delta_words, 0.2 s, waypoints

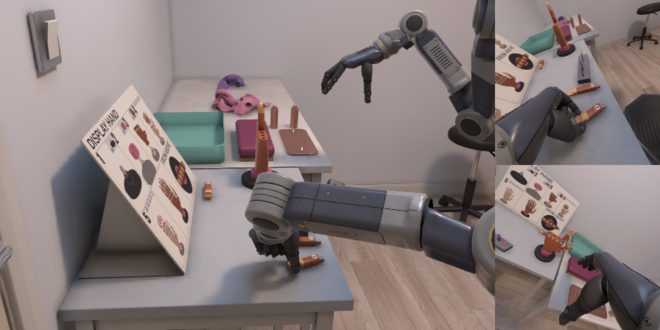R 270 273 1159, -19 98 1, -98 -20 8, 96, tips 15 -12 123, 21 106 124, 4 106 125, -13 107 122, -28 104 102. L 86 477 677, 30 95 8, 24 0 -97, 5, tips 15 -33 124, 16 -62 125, 7 -44 71, -9 -40 63, -21 -39 57. Base. Camera 494, 0 38 92, 100 0 0

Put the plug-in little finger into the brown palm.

R right 0 tipaway 0 L up 12 away 4 tipleft 1 close 5t501489497i501510497m500500498r500500497l500500498 B500500500
